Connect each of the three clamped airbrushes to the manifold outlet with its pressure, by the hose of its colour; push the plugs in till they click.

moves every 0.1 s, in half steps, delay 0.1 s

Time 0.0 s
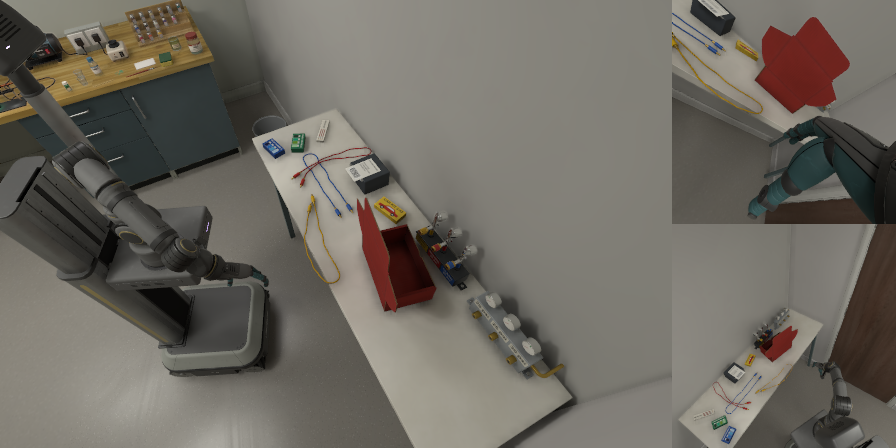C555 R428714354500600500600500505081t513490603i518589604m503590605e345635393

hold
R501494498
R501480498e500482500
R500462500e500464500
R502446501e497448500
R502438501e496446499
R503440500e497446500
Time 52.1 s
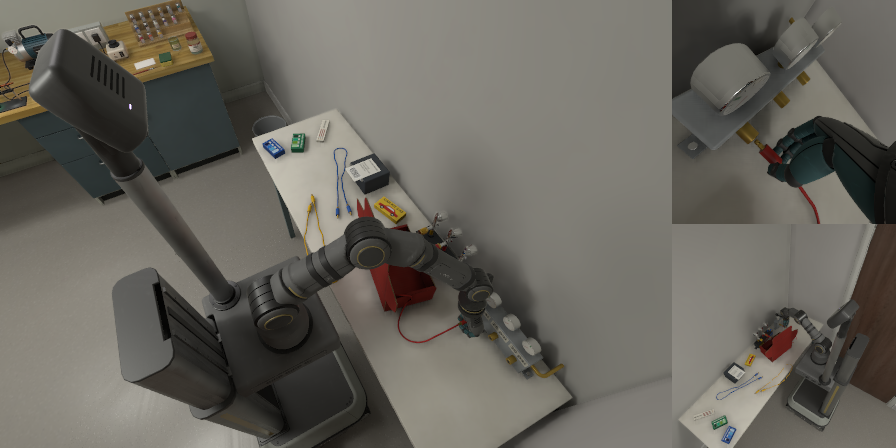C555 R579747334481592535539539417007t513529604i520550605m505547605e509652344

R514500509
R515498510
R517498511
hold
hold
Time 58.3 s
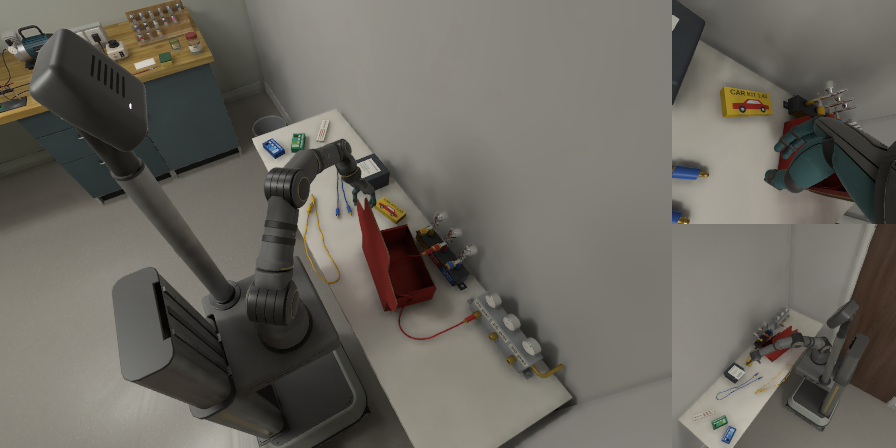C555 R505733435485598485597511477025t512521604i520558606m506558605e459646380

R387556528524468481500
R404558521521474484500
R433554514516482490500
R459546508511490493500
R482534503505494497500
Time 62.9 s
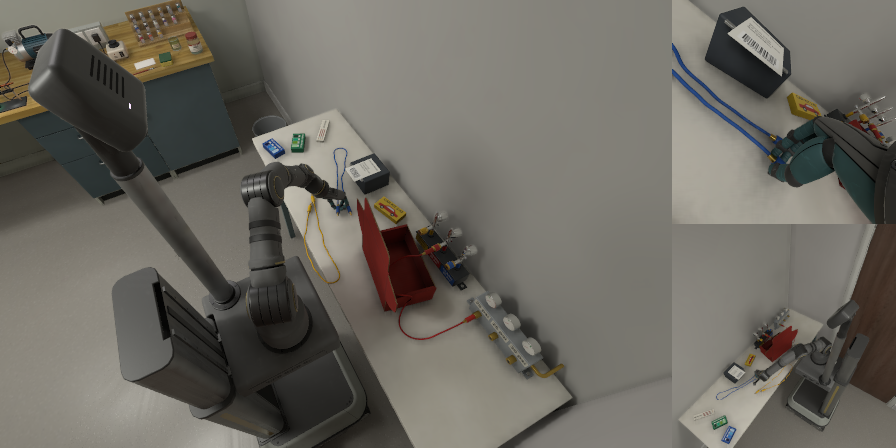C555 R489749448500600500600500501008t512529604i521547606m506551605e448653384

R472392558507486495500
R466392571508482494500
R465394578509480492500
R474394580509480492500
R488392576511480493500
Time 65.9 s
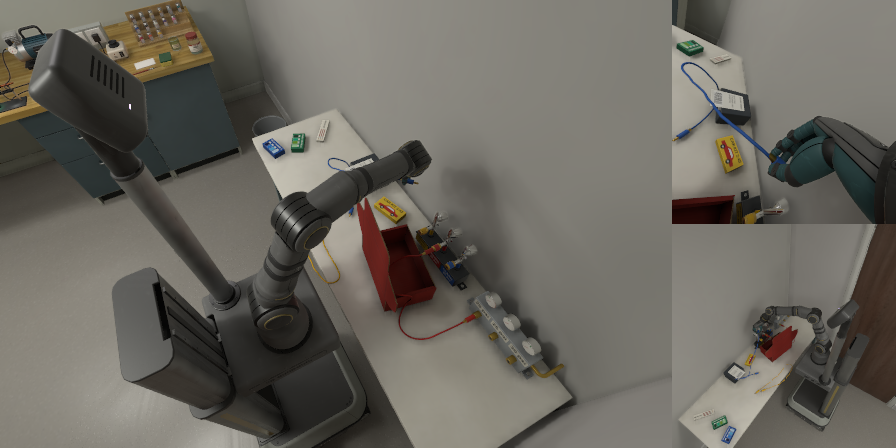C555 R542684412495600501528501596008t512529604i521548606m506551605e480625337

R540506400493454496500
R537510400493454496500
R537516400493454496500
R534528401493452496500
R530544402493452496500
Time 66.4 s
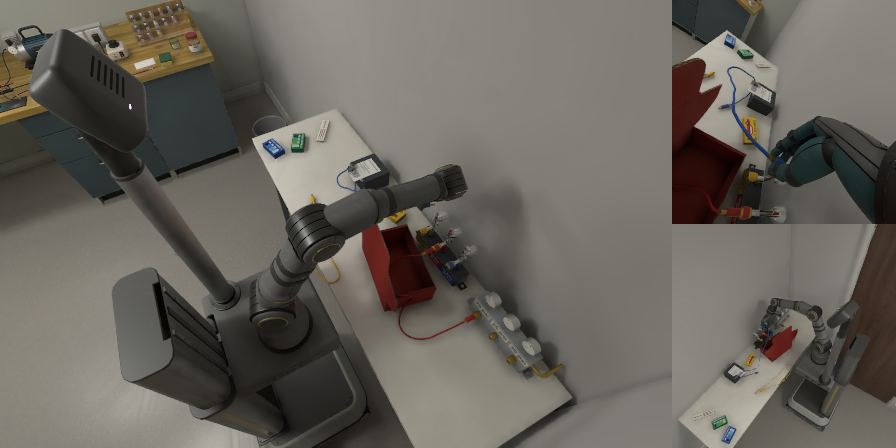C555 R550686391498600494494506600008t512529604i521548606m506550605e487628332

R523568407494456495500
R516590416495460496500
R504610433497468497500
R497620451498474499500
R493620465500482500500
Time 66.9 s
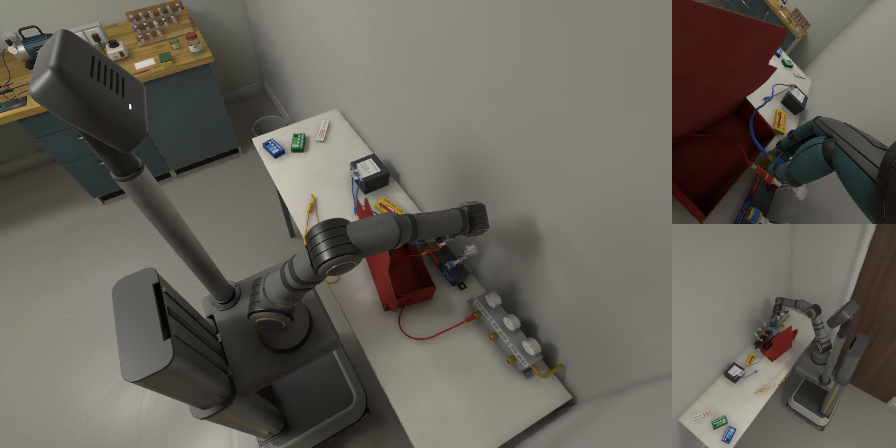C555 R554704373503600491465509593008t512529604i521548606m506550605e495632328

R495614475499486502500
R500602484499490502500
R509590492500492500500
R516568500498494499500
R519548506
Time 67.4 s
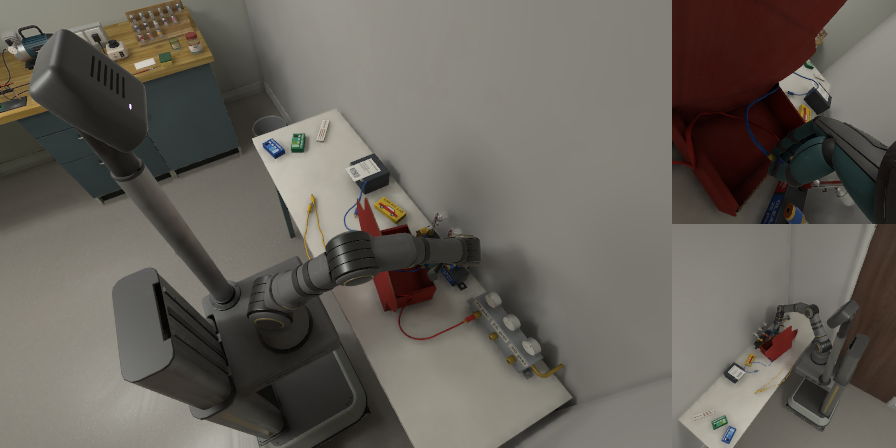C555 R554727369503600491456509589008t512529604i521548606m506550605e503640327

R515524507
hold
R503502500
hold
hold
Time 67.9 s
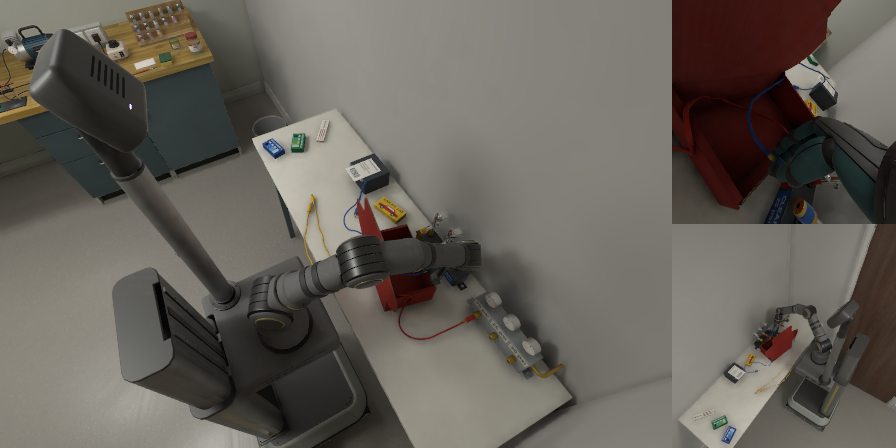C555 R556731370504599491455510589008t512529604i521548606m506550605e506643328

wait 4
R508504494
R516508487500502500500
R523510485
R526508488
R525504495
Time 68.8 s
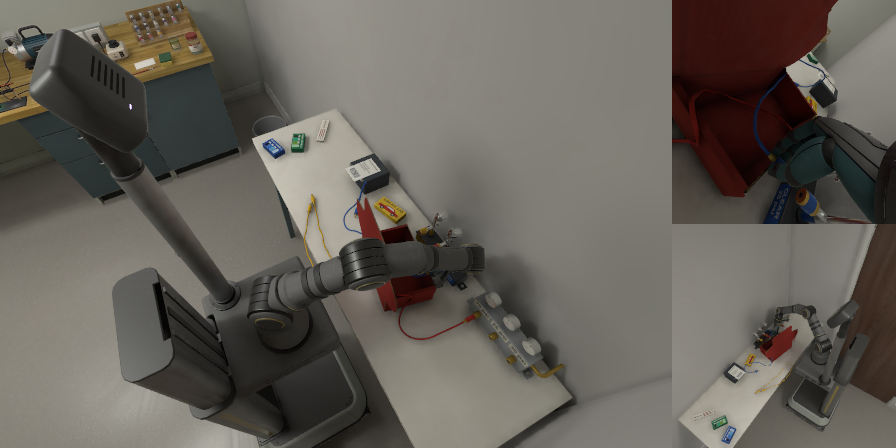C555 R559733368504599491456510589008t513529604i521548606m506550605e507645328

R521502502
R519500506
R515498507
R515498507
R515500507
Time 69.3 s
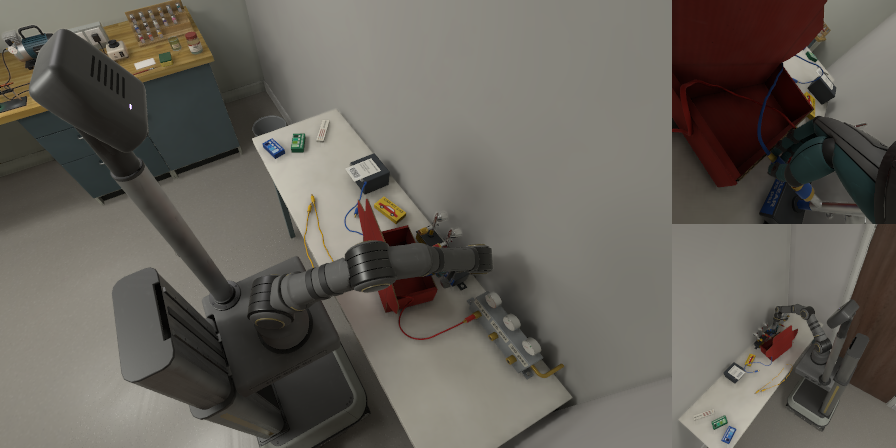C555 R563733368504599490456510589008t513529604i521548606m506550605e510649329

R516498506
R516498503
R514498502
hold
hold
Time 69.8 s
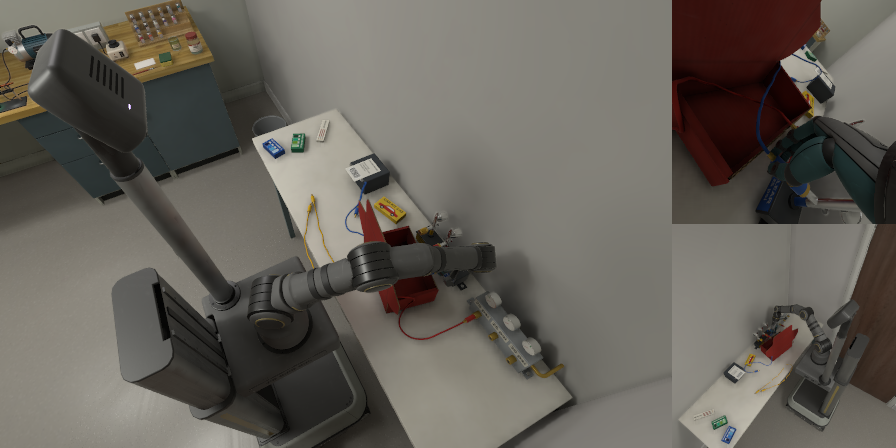C555 R565733369503599490456510589008t514530604i521548606m506551605e511651329

hold
R514498502t501520492i497487495m499489495
R520498501t501522491i496486494m499488494
R526498504i496485494
R527498505
R526498504501502498500t501523490i496485494
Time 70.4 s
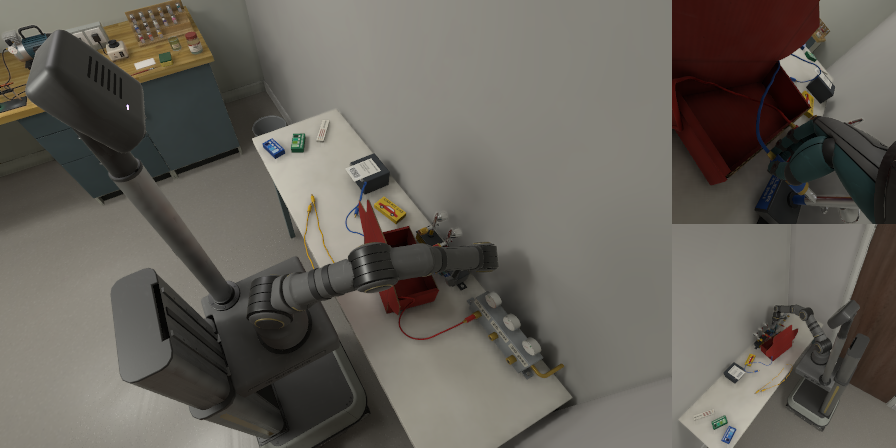C555 R566733370503599490456510589007t514531604i522549606m506551605e512653330

hold
R517498501
hold
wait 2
R510498501t500519491i495485494m498488495
R503498500t500518492i495486494
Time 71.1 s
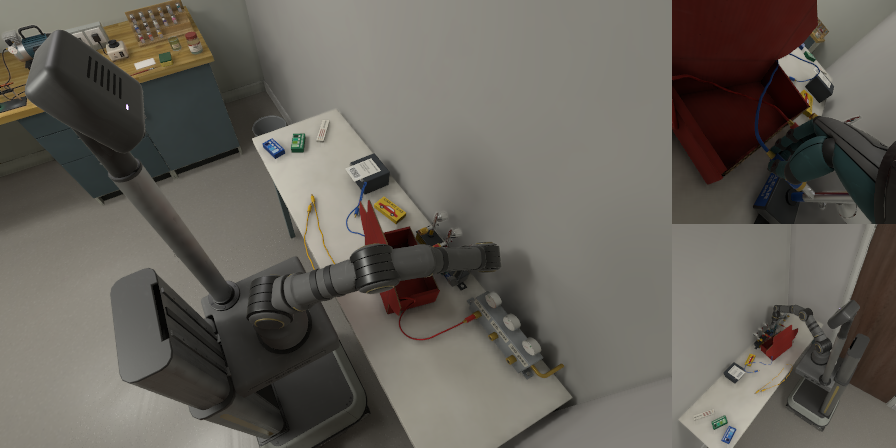C555 R567733370502600491456509589007t515532604i523550607m507552605e512654330

R497500497t500517493i495486495m498489496
R493500496t500516493i496487495
R494500498m499490496
Rt502516494i497489496
R497500497m500491496
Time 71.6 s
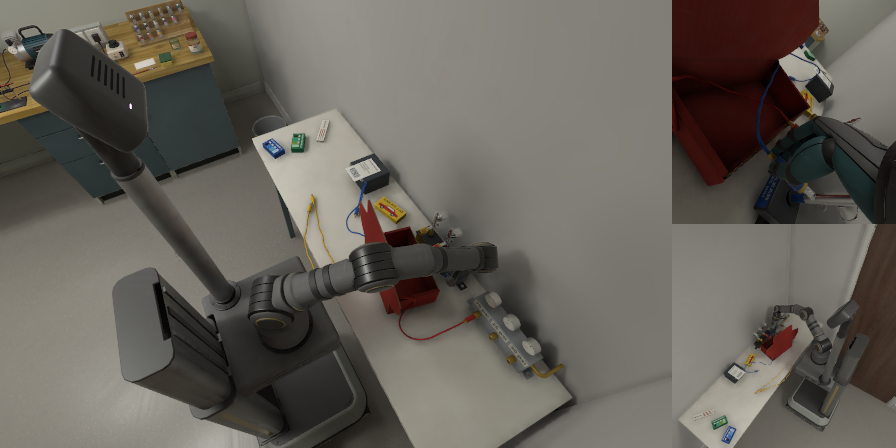C555 R566733369503600491456510589007t513530604i522548606m505551606e511651329

Rt503516494
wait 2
R500500497t501508497i499495498m500496498
R501500498t500501500i501500500m499500500
Rt500499500i500501500m500501500
Rt500498500i500501500m500501500
Rt500498500i499502500m500502500
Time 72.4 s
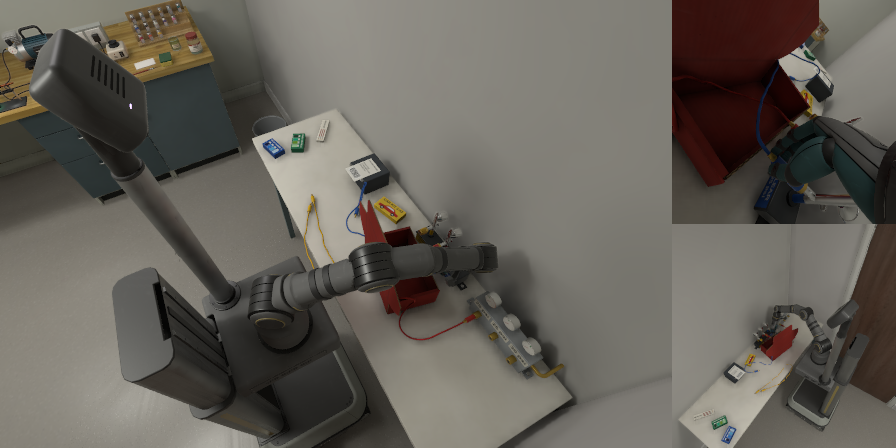C555 R566733369503600491457510590011t512528604i521550606m505553606e511651329

Rt500497500i499503500m500503500
Rt500493500i500511499m500507499
Ri499508499m500505500
Ri500505499m500502500
R500494500
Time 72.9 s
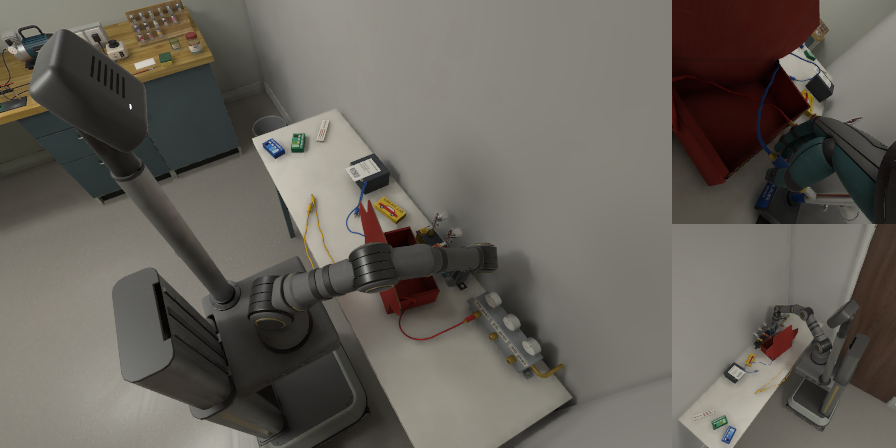C555 R566733369503600491457510590025t512521604i520559605m505559605e511651329

R497482500i500499500
R490462502
R482436509500504500500
R475418521498512499500
R468424544497526500500
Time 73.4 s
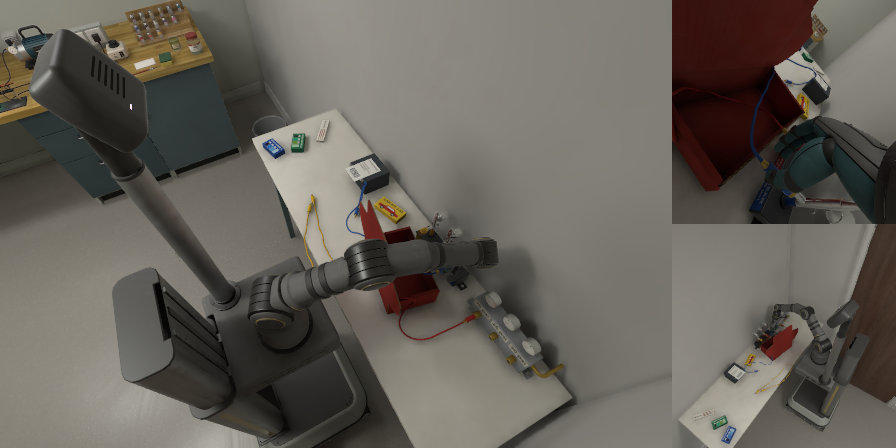C555 R564724371504599491459510591025t512521604i520558605m505558605e507645329

R464442564496536502500
R465464578494544500500
R469478586494546500500
R469484592494548500500
R468486596497548500500
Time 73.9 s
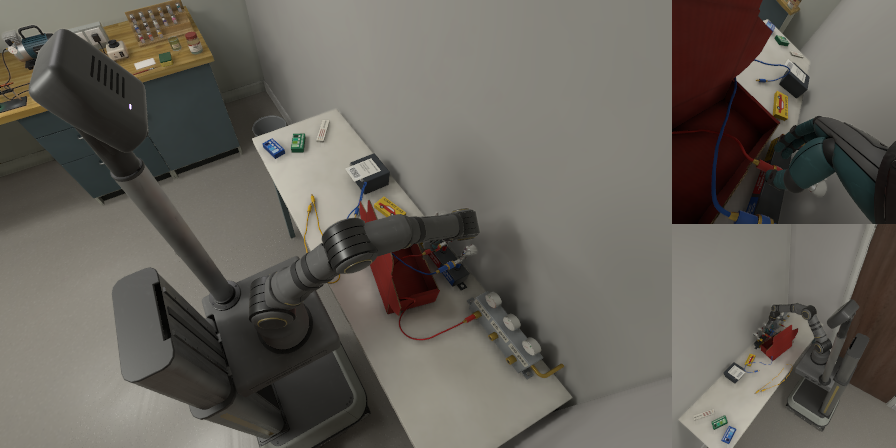C555 R556716387500599486488514598025t512521604i520558605m505558605e498636335

R468480603496548499500
R465474609496548499500
R460468615496548499500
R457468613497548497500
R453474599497548497500
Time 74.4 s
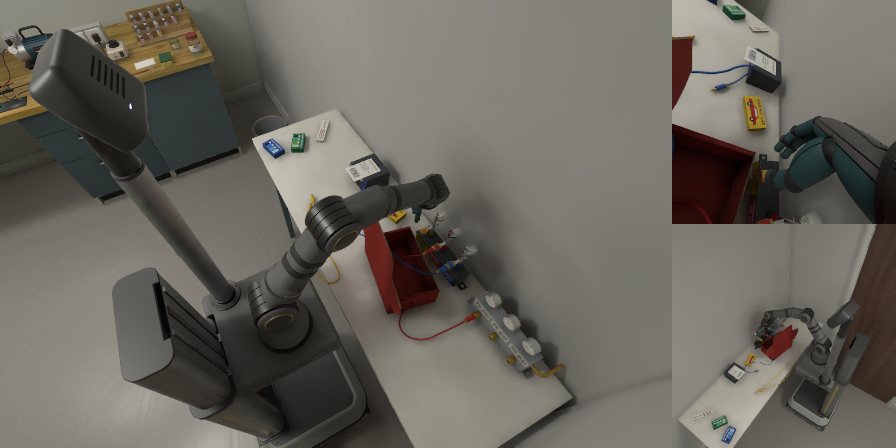C555 R548710410495598483523517596025t512521604i520558605m505558605e490633346

R452482585498548496500
R452494569500548497500
R452502559501548496500
R452510551498548496500
R450512547498548496500
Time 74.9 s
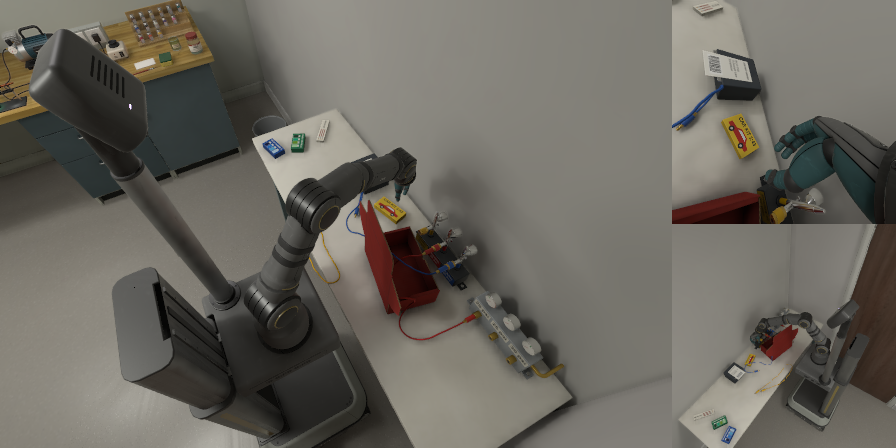C555 R538709426492598484555518581025t512521604i520558605m505558605e481631355

R447514544498548496500
R442516540501550496500
R437516541501550496500
R428516542501548496500
R417514542501548496500
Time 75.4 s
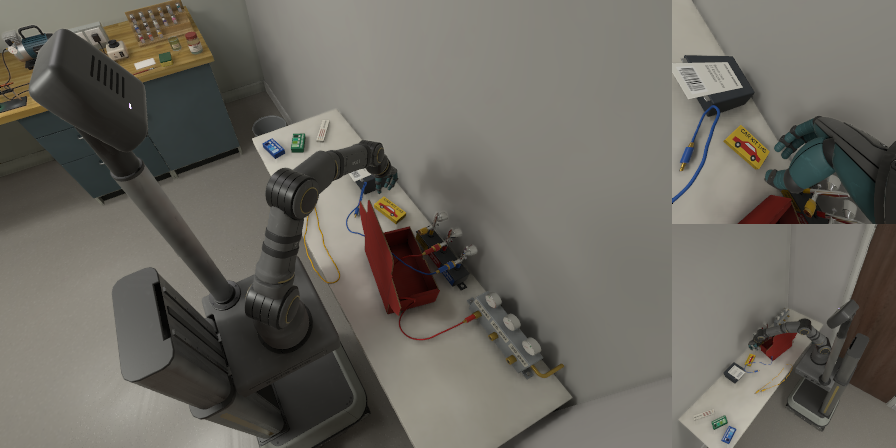C555 R525713435489599487581516557025t512521604i520558605m505558605e469632364

R406514543502548494500
R398520540505548494500
R398528534505548494500
R408542525506548492500
R423554516505548491500
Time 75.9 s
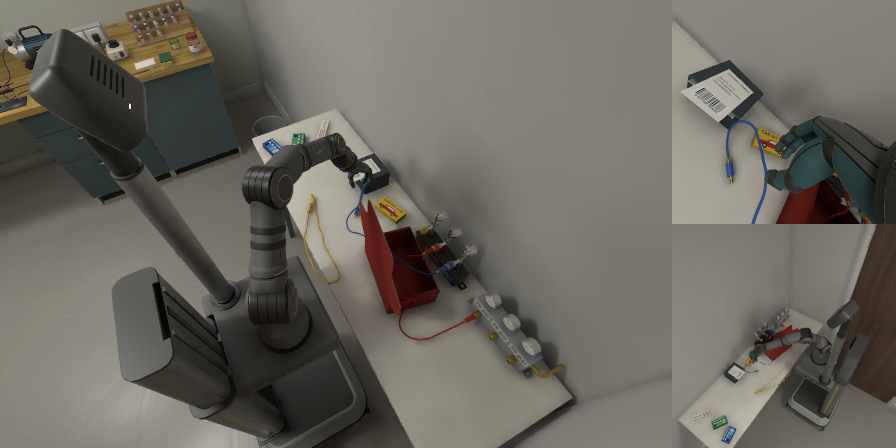C555 R504718444490599494596511525025t512521604i520558605m505558605e455636372

R441566508505548491500e438550542
R455574504505548491500e447558544
R464582499503546490500e457566545
R473586498503544490500
R485588496502540491500
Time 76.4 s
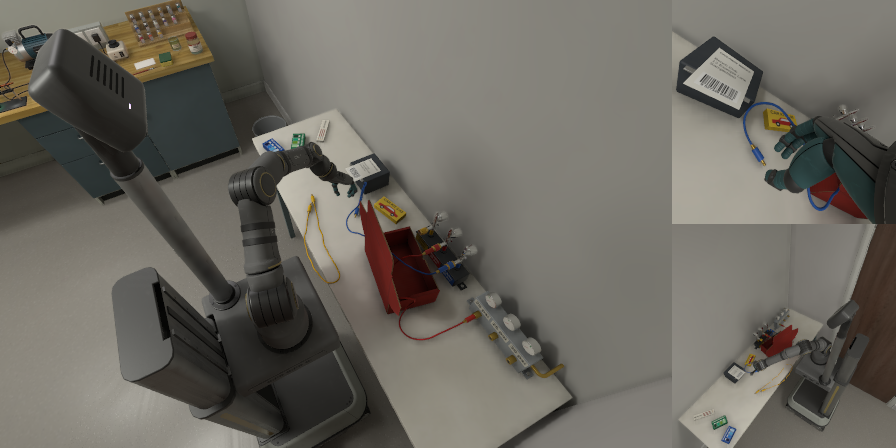C555 R494734445496600499600503491025t512521604i520558605m505558605e444648381

R497580495501534493500
R506566492501522496500
R512546492500512497500
R511526493501506498500
hold
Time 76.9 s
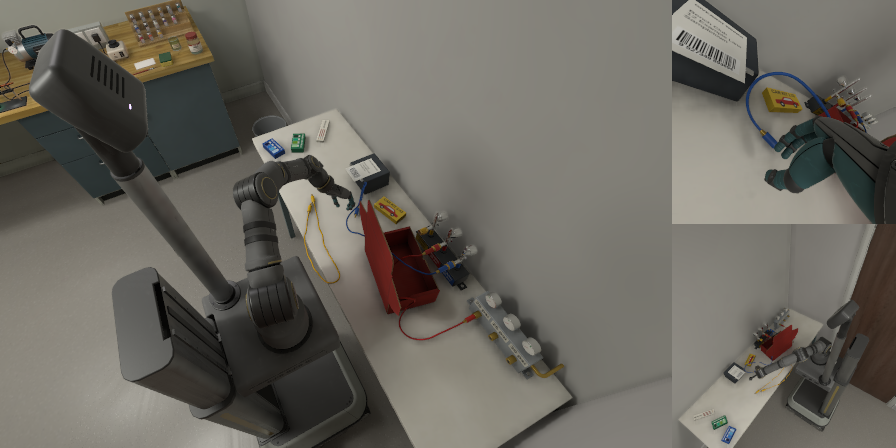C555 R494748444500600500597500475025t512521604i520558605m505558605e443659386

hold
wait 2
R504500501
R516500503
R529502506
R545504509499498502500
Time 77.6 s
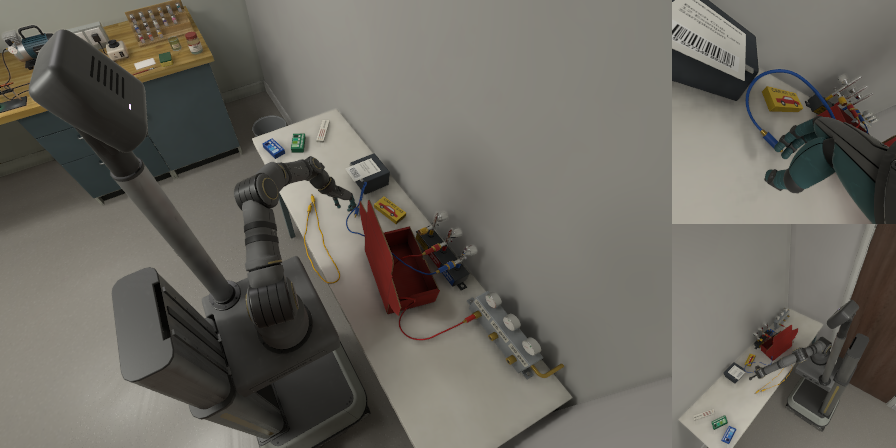C555 R496748445500600500597500474025t512521604i520558605m505558605e445660387

R555508512
R555512512
R546518510
R530522505
R517524501
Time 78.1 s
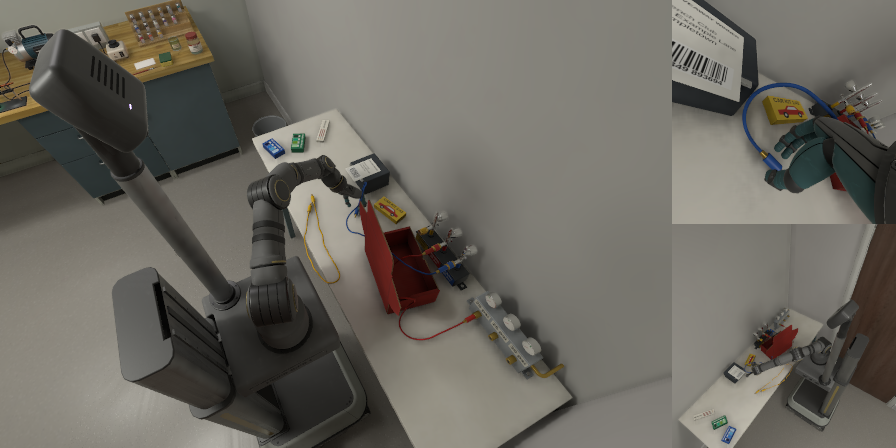C555 R506751447500600499597500475025t512521604i520558605m505558605e451665389

R508524499
R504522498
hold
R501506498
hold
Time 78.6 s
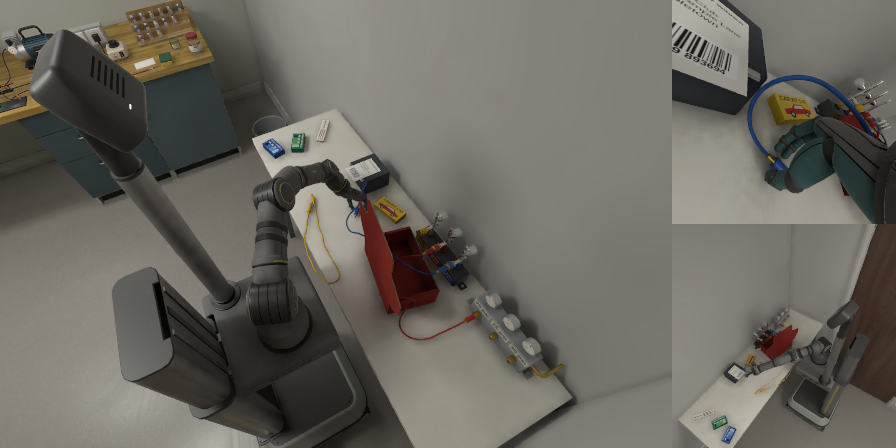C555 R507755447500600499597500475025t512521604i520558605m505558605e452668390

R501500498
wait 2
Rt501505500i500495500m500495500
hold
Ri500495500m500495500
Rt500504500i500495500m500495500
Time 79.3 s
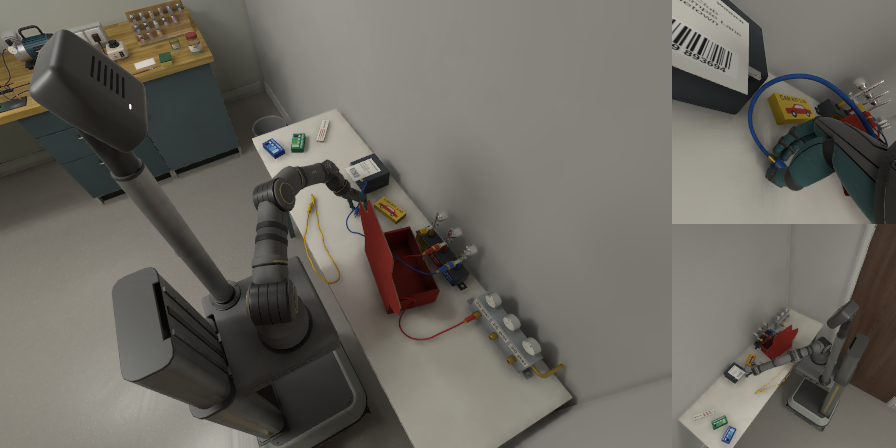C555 R507755447500600499597500475016t513525604i520554605m505554605e452668390

Rt500504500i500495500m500495500
Rt500504500i500494500m500494500
Rt500499500i500494500m500499500
Ri500494500
Rt500506498i499498499m500497498
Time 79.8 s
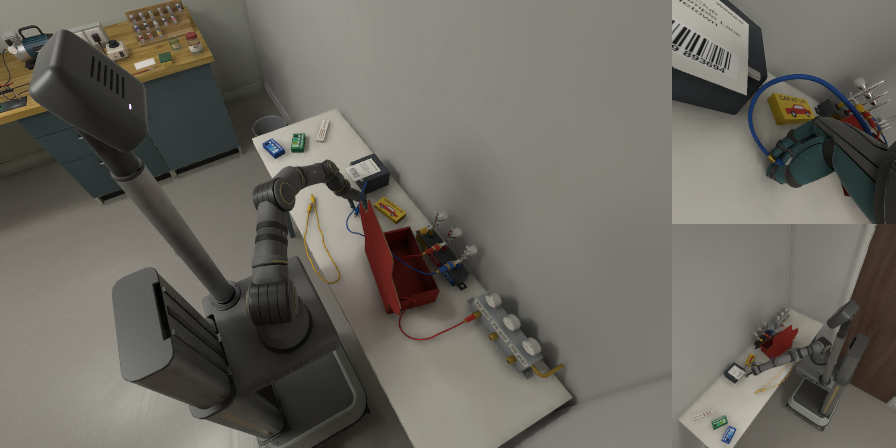C555 R507755447500600499597500475011t513525605i521547606m505550606e452668390

Rt501514496i498497498m500493497
Rt502519494i498495497m500491496
Ri498493497
hold
hold
hold
